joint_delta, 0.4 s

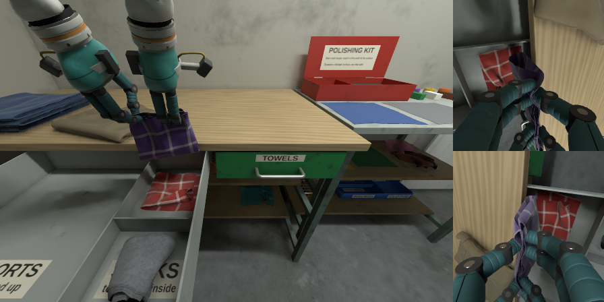R joints 112 15 -102 72 89 -55 -106, 537 120 923, 37 12 -92, -91 -15 -39, 0, tips 0 -17 144, 12 1 145, -12 0 146. L joints 66 61 -54 106 65 -75 -131, 537 207 925, 38 -11 -92, 91 -12 40, 0, tips 0 13 145, 12 1 146, -12 0 147. Torso joints 481. Base. Head 0 33. Camera 197 0 1056, 84 0 -54, 0 -100 0

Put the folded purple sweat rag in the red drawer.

R476469464469462540523500t500519491i500488493m500485492 L467483483478442552498500t500480490i500515491m500516491 B500500500
